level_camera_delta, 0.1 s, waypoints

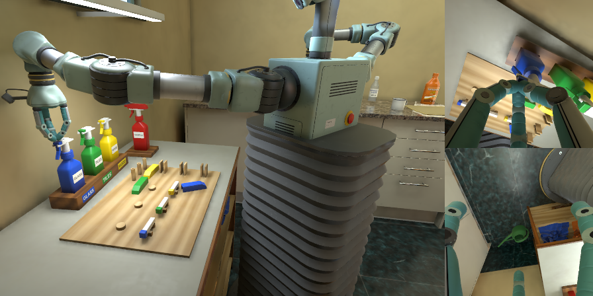R 418 182 1283, 0 100 0, -78 0 -62, 142, tips 0 -82 147, 71 41 147, -71 41 147. L -491 255 733, 0 100 0, -75 0 66, 0, tips 0 6 146, 6 -3 148, -6 -4 146. Base. Camera 494, 1 36 93, 100 -2 0

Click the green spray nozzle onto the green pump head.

R499500500500500500500 L499501500500500500501t500497499i494503497m504503498 B500500500
